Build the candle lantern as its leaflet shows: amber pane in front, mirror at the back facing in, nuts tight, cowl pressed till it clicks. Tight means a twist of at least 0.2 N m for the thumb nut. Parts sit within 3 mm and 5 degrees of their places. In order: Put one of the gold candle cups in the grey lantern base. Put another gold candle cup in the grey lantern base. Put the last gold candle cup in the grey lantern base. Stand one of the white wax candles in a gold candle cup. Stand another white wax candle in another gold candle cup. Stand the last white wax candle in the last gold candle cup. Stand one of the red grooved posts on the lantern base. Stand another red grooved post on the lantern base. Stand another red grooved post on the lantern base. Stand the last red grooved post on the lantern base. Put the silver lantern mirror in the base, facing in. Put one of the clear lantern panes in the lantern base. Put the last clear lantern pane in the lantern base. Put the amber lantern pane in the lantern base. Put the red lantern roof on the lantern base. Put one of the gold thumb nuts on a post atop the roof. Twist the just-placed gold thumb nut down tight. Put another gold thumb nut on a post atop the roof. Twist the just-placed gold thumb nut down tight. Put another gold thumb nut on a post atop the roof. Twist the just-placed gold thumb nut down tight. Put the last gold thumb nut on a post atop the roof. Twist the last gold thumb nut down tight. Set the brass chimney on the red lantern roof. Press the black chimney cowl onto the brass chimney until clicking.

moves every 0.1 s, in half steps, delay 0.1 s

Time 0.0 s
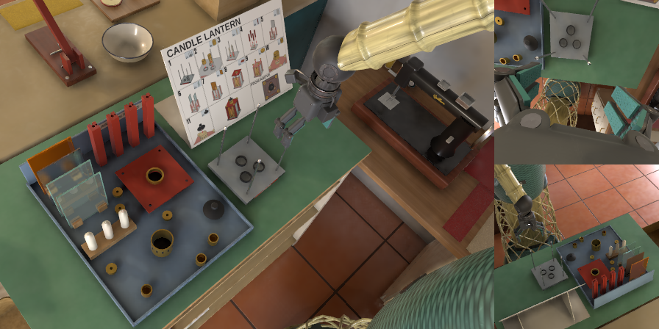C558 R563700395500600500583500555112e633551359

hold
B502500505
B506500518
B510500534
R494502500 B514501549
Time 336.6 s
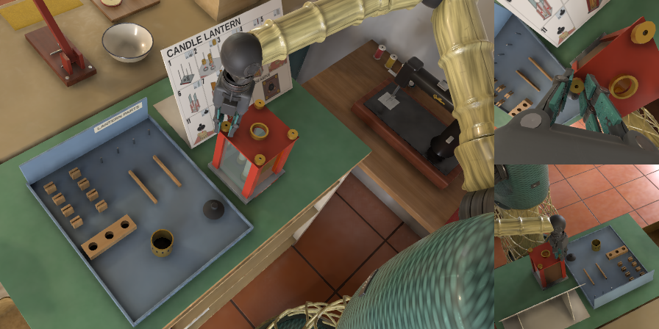C558 R520714405500600500600500492024e627633455

R496502501502398500500e499518504
R498500500502398500500
R500498498502400500500e503510503
R500498498500398500500e501512502
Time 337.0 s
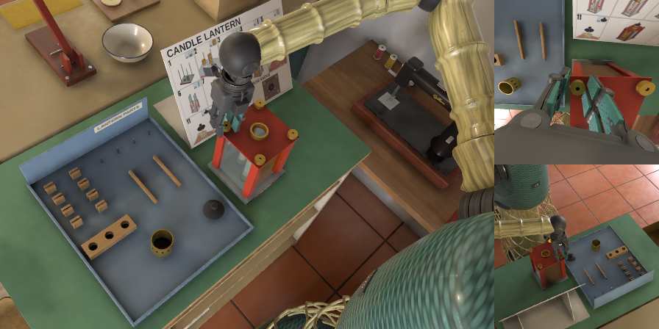C558 R519714405499600501576500564033e627636456

R500500498500398498500e503516505
R500500500502398500500
R500500500502400500500e501510502
R500500498500400498500
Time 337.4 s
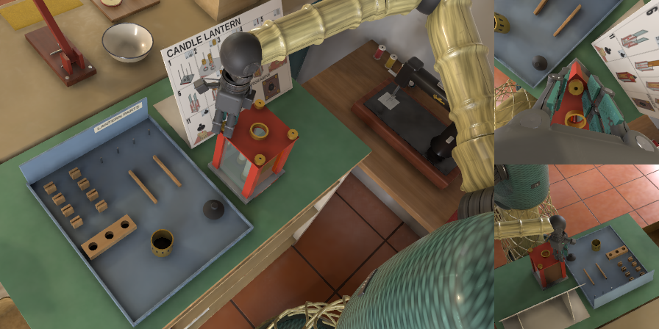C558 R520714405499600500518500598033e627638457

R500500498500400498500e500510502
R498500500502400500500
R500500500502400500500e501512502
R500498500502398500500
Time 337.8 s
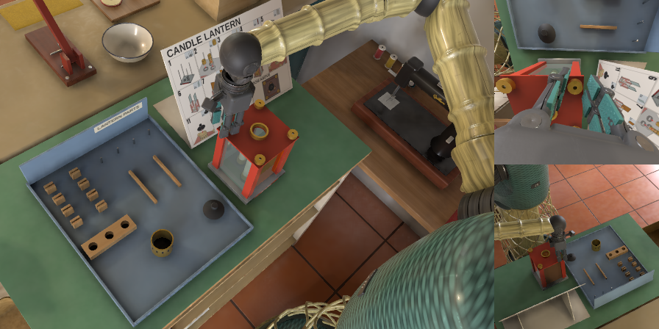C558 R519714405499600500444499583033e627640457

R500500500500398500500e501514502
R499500498500400498500
R500500498502400499500e498510501
R500498500502398500500
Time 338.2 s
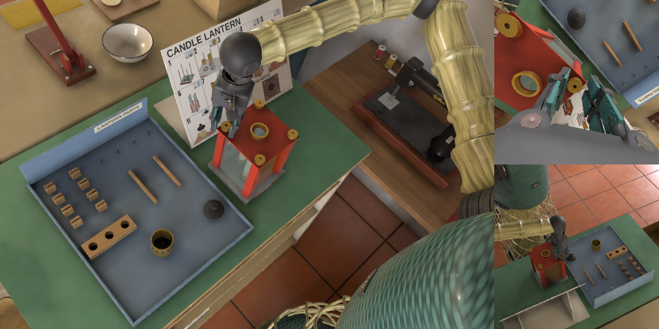C558 R519714405500600500402500520033e627642457

R500500500500400500500e503512503
R500500498500400500500
R499502498502398500500e500506500
R499500498502398500500e501512502
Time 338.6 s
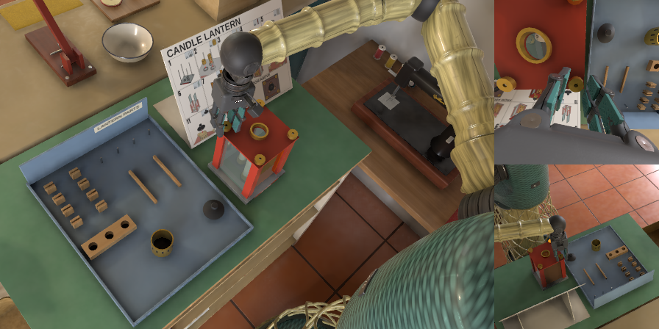C558 R520714405499600500416499446033e628644458

R500498498500400498500
R500498500502400499500e501508502
R500500500502422500500
R500500500500464500500
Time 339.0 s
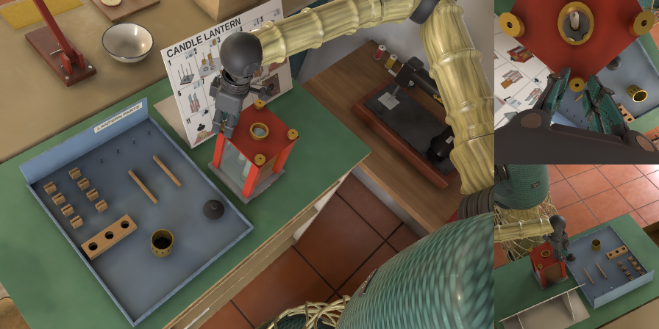C558 R520714405499600501476500403033e627646458

hold
hold
R499500498500544500485
R499500498500586500500e498494500
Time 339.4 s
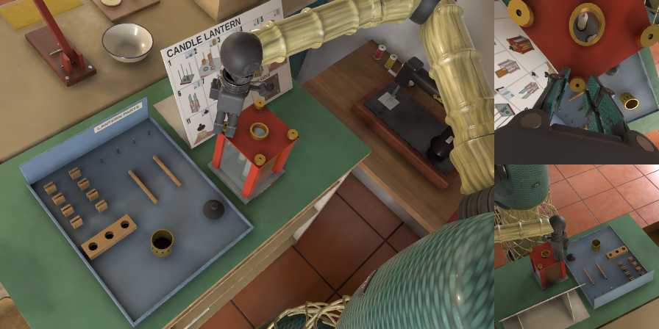C558 R520714405499600500480500402033e628646458

R500498498500600500500
R498498500500602502500e499492498
R496498499500602502500e502498500
R496498499498602501495
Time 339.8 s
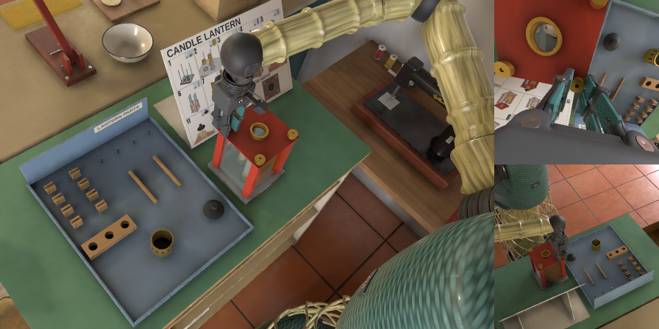C558 R520715405500600501413500451022e627645458

R496498499498602501500e500490498
R496498499500602502500
R494498499500600502500e497492497
R494498500500602502500e498498500
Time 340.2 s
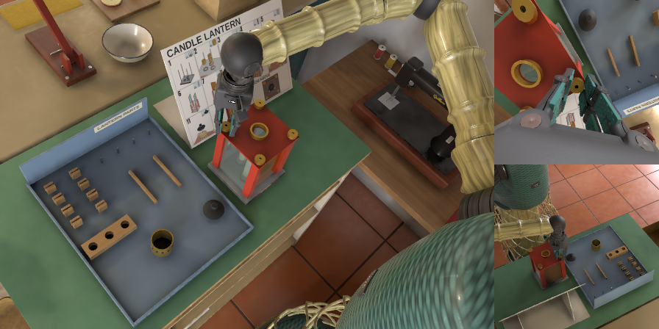C558 R520715405500600500403500526021e627642457

R494498500500602502500
R494498500500600502500e499490498
R494498500500602502500
R494498500500602502500e499490498
